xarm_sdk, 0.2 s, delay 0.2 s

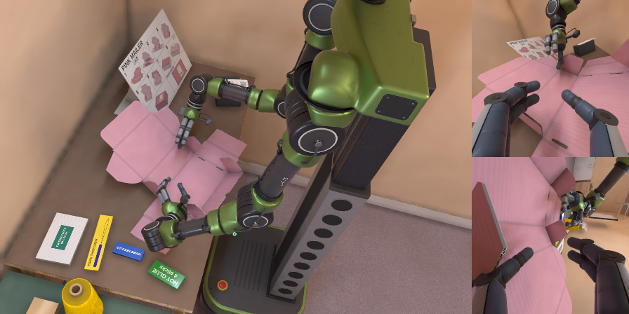R 446 -110 111, 8 91 -41, -12 41 90, 52, tips 0 -35 145, 12 34 147, -12 34 147. L 420 67 95, 32 -95 -7, -85 -25 -47, 33, tips 0 26 146, 12 -24 147, -12 -24 147. Base. Camera 213 877 1372, 1 -62 -79, -97 -20 14
right.set_servo_cartesian([446.5, -109.6, 111.1, 114.2, 7.9, 178.7])
right.set_gripper_position(354)
right.move_thumb(0.0, -35.3, 145.2)
right.move_index(11.5, 34.3, 146.8)
right.move_middle(-11.5, 34.3, 146.8)
left.set_servo_cartesian([420.1, 67.2, 94.7, -98.3, -61.6, -154.0])
left.set_gripper_position(223)
left.move_thumb(0.0, 26.1, 145.9)
left.move_index(11.5, -24.2, 146.7)
left.move_middle(-11.5, -24.2, 146.7)
base.move(0.0, 0.0, 0.0)

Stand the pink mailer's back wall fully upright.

right.set_servo_cartesian([450.2, -110.5, 119.4, 114.1, 7.9, 178.6])
right.set_gripper_position(358)
right.move_thumb(0.0, -35.5, 145.1)
right.move_index(11.5, 34.5, 147.3)
right.move_middle(-11.5, 34.5, 147.3)
left.set_servo_cartesian([422.1, 65.8, 102.6, -98.2, -61.6, -154.1])
left.set_gripper_position(345)
left.move_thumb(0.0, 35.1, 145.9)
left.move_index(11.5, -34.2, 146.7)
left.move_middle(-11.5, -34.2, 146.7)
